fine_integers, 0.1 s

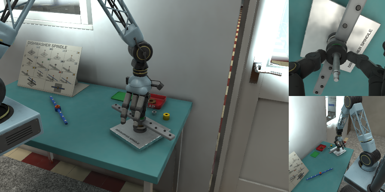R 567 -231 116, 0 0 -100, -99 -17 0, 39, tips 0 -33 175, 30 100 175, 0 29 178, -30 94 176. Camera -197 -794 669, 73 52 -45, 58 -81 1
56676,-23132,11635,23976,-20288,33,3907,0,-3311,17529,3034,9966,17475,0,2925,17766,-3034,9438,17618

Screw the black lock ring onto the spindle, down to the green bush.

56769,-23190,11722,24242,-19972,40,3948,0,-3395,17520,3034,10014,17449,0,3009,17752,-3034,9426,17622
